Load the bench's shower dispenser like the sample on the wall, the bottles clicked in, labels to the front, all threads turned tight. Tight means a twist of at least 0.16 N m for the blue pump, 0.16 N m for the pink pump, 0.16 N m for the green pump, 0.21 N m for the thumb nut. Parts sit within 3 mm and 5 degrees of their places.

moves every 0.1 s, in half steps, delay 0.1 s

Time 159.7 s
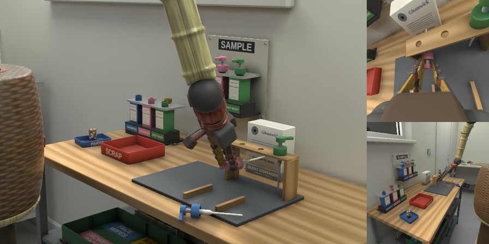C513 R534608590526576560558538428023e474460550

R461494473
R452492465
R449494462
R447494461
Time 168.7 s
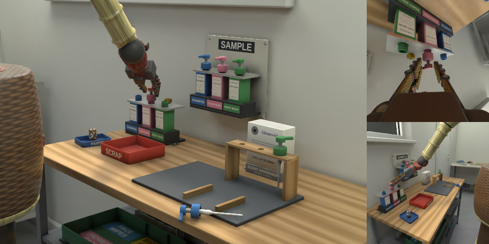C513 R471582719514557581402499519034e417465607

R493472465498502499503
R495464465486514497500
R498464478474530496506
R500472500460540497500
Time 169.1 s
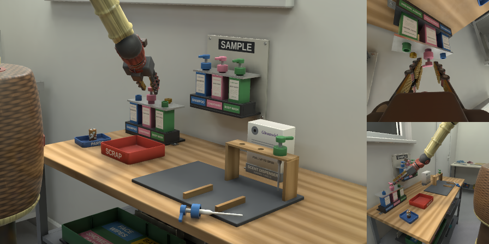C513 R470578714518560578403500523034e413459604

R504480517452544500510
R508484523454544507500
R507488520457542515505
R505486515460538524500
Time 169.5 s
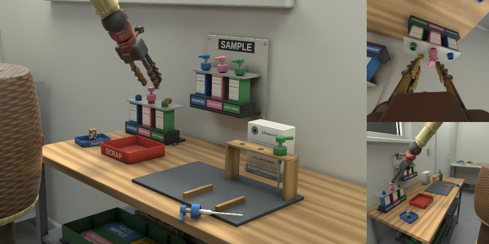C513 R471573716538580547414511550044e408448616

R500484515462538534500
R496482516467536543500
R494482515473530549500
R494490515481522546500
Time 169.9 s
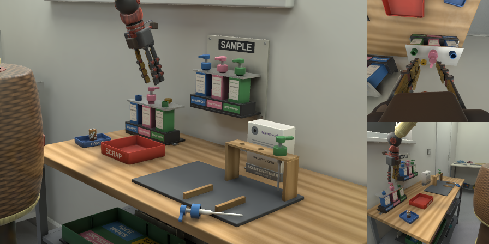C513 R472571721525596513429509569048e416444634

R495502511488512534500
R498508506494506519500
R497502501499502508500
hold
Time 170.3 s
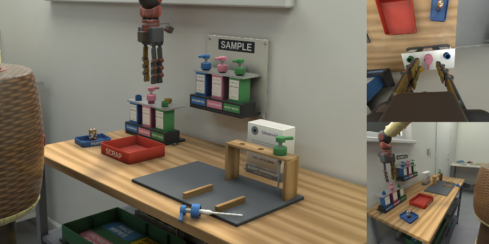C513 R472572724500600500436500577048e424456641

Re496560490
hold
hold
hold
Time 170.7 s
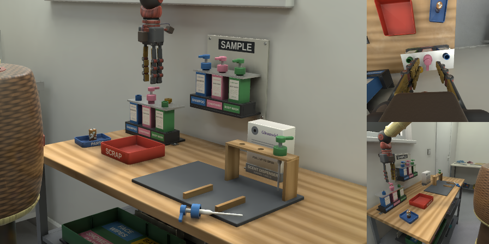C513 R471571724500600501436499577048e424456641

R501498498
hold
hold
hold
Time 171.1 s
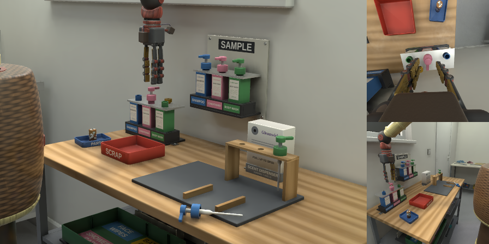C513 R472572724500600501436499577048e425456641

R500516496
R498536495
R496550494
R496548498501500498500
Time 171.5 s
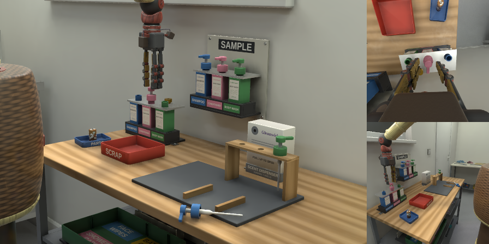C513 R472578724500600500436499577048e425459642

R497542497
R497526497503500499478
R498510495
hold
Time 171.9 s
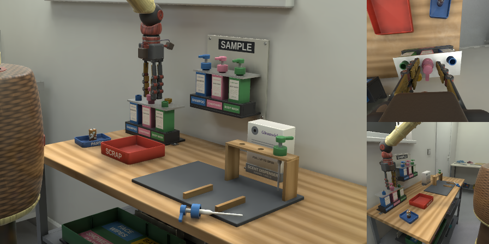C513 R471587724500600501436499577048e426464643

hold
R499496497
hold
hold
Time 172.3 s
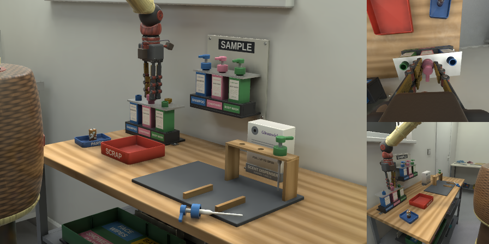C513 R471586724500600501436499577033e426464643

hold
R499498497500500500492
hold
R499498497500504500500
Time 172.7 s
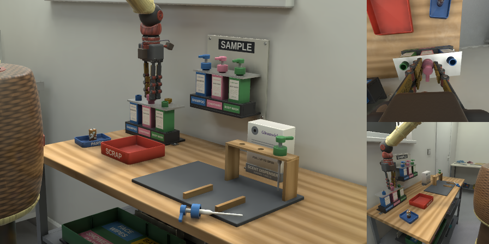C513 R471586724500600501436499577033e426464643

R499498497500526500500
R500498496500550500500
R502498496500578500500
R500498496500598500500
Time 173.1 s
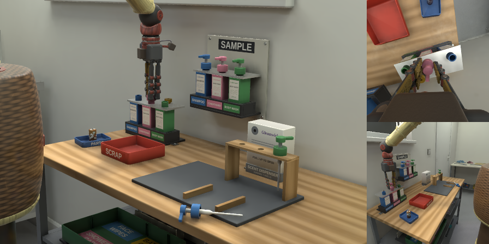C513 R471586724500600501467499594033e426464643

R500498496500608500500
R500498496499610502500
R500498496499608502500
R500498496500608500500
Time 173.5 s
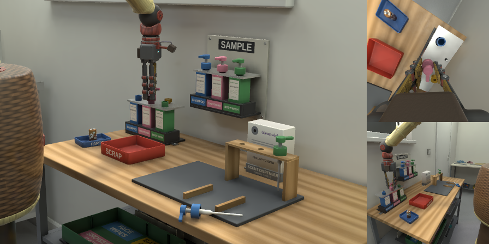C513 R471586724500600501545499589033e426464643

R500498496500608500500
R500498496499608502500
R500498496499608502500
R498498495502608501500
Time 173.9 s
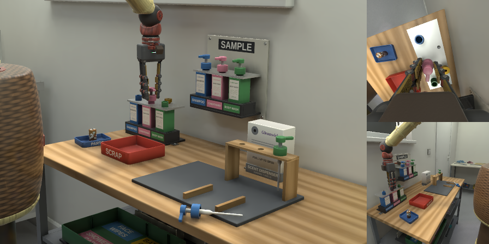C513 R471586724501600501593499538033e426464643

R498498495502608501500
R498498495501608503500
R498498495501608503500
R498498495501608503500
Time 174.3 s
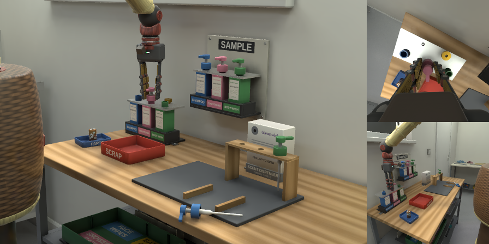C513 R472587724502600501586499449033e426464643

R498498495501608503500
R498498495501608503500
R497498497501608503500
R497498497504608502500
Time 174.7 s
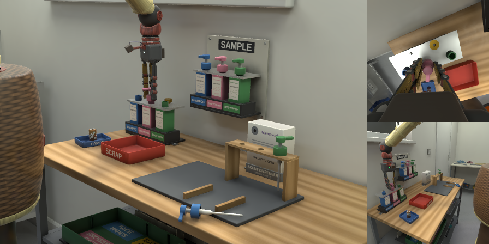C513 R472587724501600500522500402033e426464644

R497498497504608502500
R497498497502608501500
R497498497502610501500
R497498497502608501500
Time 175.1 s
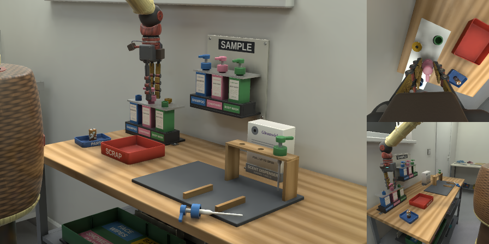C513 R472587724501600500453500412033e426464644

R499498497503608499500
R499498497503608499500
R499498497503608499500
R499498497503604499500
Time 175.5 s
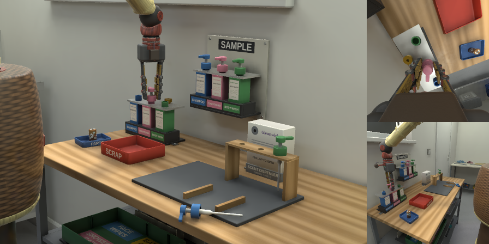C513 R471587724500600500403500474033e426465644

R499498497501588498500
R499498497500566500500
R499498497500536500500
R499498497501512498500
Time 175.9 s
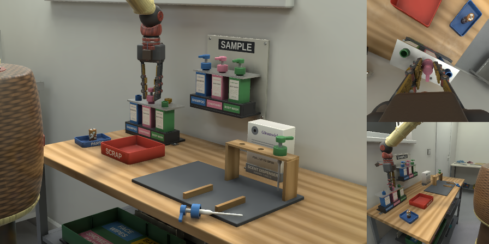C513 R471587724500600500405500532033e426464644

hold
hold
R499498497500500500513
hold
R499498497501498498500
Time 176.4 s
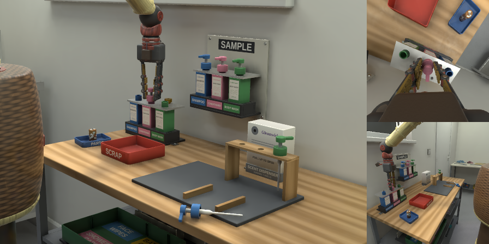C513 R471587724500600500406500535033e426464644

hold
hold
hold
R500490496
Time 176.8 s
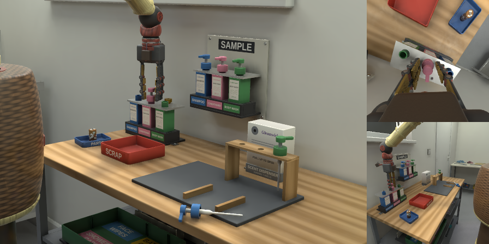C513 R471587724501600500406500534046e426464644

R500476496
R499458497
R499442497
R499438497500496500500
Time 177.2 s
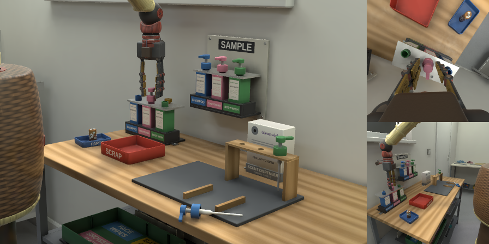C513 R471583724501600501406500534046e426461643

R498460495500474500500
R499484497500448500500
R499498497500420500500
R500496500500398500500
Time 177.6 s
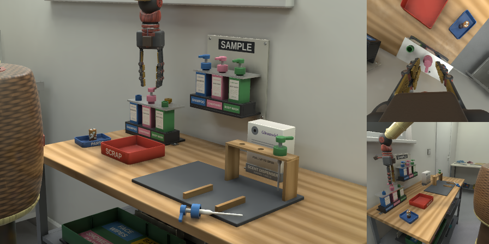C513 R471575723501600501401501515046e425457642

R500496496500390500500
R498494495500388500500
R498494495501388498500
R497496497501388498500
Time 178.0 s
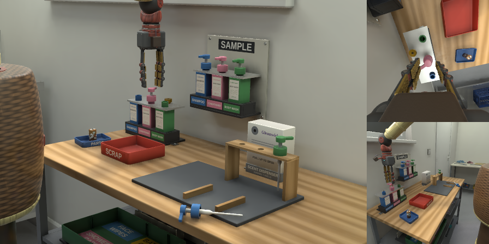C513 R471575724501600501427501431046e425456641

R499496497500388500500
R499496497500388500500
R500496496501388498500
R500496496501388498500
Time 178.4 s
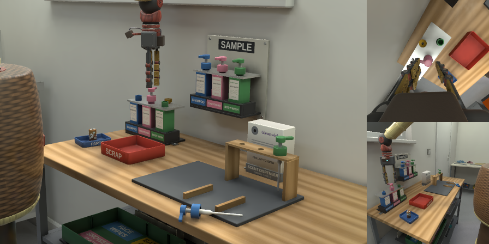C513 R471575724501600501493501400046e425456642

R499494497498388499500
R499496497498388499500
R499498497500388500500
R498496495500388500500
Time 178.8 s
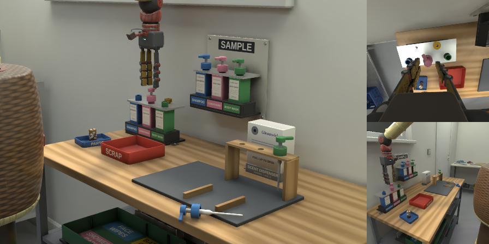C513 R471575724501600501570500429046e425457642

R498494495501388498500
R499494497501388498500
R499496497500388500500
R499496497500388500500
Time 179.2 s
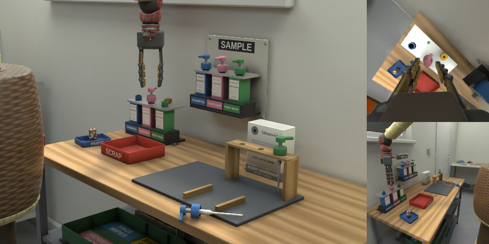C513 R471575724501600501600499506046e425456642

R500498496500388500500
R498496495500388500500
R498496495501388498500
R499494497501388498500
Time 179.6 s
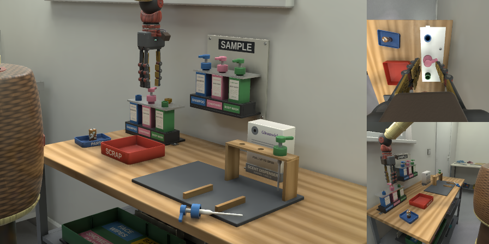C513 R471576724500600501562499579046e425456642

R497496497500388500500
R499496497500392500500
R500498496500410500500
R500500496500432500500
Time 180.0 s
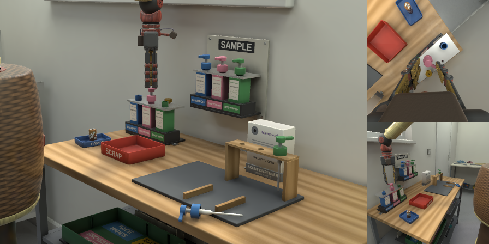C513 R471575724500600501483499599046e425456642

R498524495500464500500
R497550497502488501500
R497552497
R501536498501500498480
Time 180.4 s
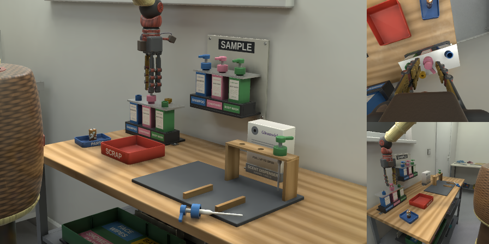C513 R471583724500600501453499588046e426462644

R500514496
R496504494
hold
hold
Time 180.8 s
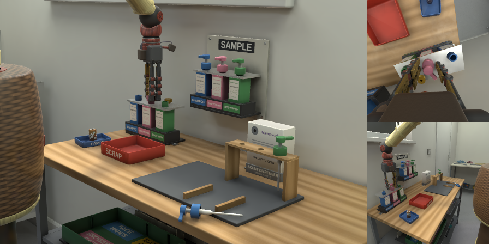C513 R471587724501600501453500588044e426463644

hold
R502496496500506500500
R502496496500526500500
R502496496500552500500
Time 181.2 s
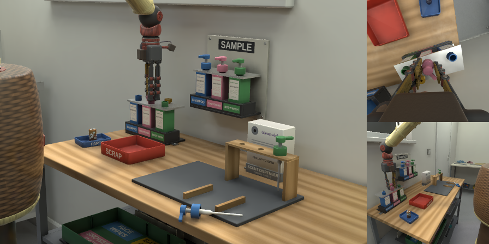C513 R471587724500600501454500589033e426464644

R500496496500582500500
R500496496500602500500
R500496496500610500500
R500496496502614501500
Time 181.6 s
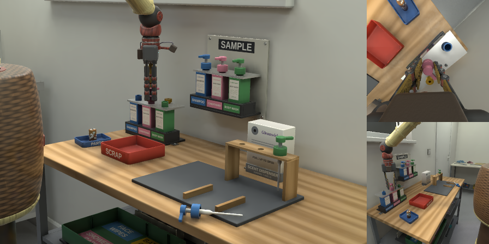C513 R471587724500600501508499600033e426464644

R500496496502614501500
R500496496500614500500
R500496494500614500500
R500496494502612501500
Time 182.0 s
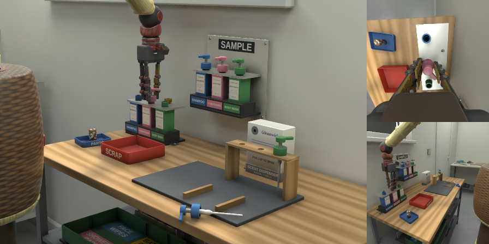C513 R471587724501600501580499560033e426464644

R499496493500612500500
R499496493500612500500
R498496495499614502500
R498496495499614502500
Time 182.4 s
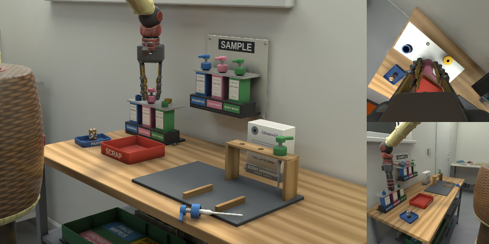C513 R472587724501600501598499480033e426463644

R498496495500612500500
R498496495502612501500
R498496495502612501500
R498496495501612503500
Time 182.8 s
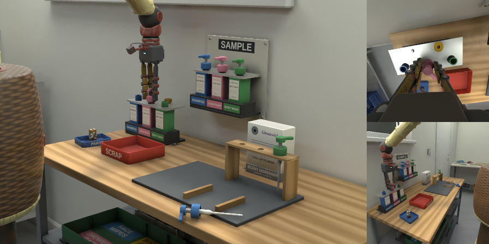C513 R472588724501600501550500413033e426463644

R497496497501612503500
R497496497502614501500
R497496497502612501500
R497496497502612501500
